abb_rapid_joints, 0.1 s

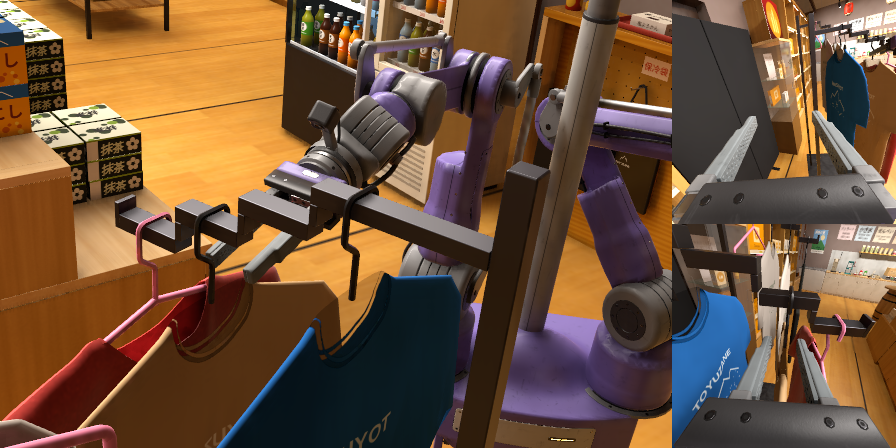R joints 19 -8 76 150 -14 33, 556 -395 1370, 86 -43 -27, -44 -90 0, 36. L joints 43 -45 75 90 68 84, 338 190 1345, 91 -42 -7, -42 -90 -8, 80. Torso joints 329. Camera 1274 -231 1797, -88 -9 -46, -14 99 8
T_ROB_R: MoveAbsJ [18.8,-7.6,75.8,150.1,-13.9,32.8], vmax, fine, tool0;
T_ROB_R: g_MoveTo 35.6;
T_ROB_L: MoveAbsJ [43.1,-44.6,75.0,90.1,67.8,83.7], vmax, fine, tool0;
T_ROB_L: g_MoveTo 80.0;
Set_torso [328.6];

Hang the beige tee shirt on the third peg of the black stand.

T_ROB_R: MoveAbsJ [19.1,-7.6,76.0,151.2,-14.0,31.7], vmax, fine, tool0;
T_ROB_L: MoveAbsJ [43.0,-44.6,75.0,90.1,67.7,83.7], vmax, fine, tool0;
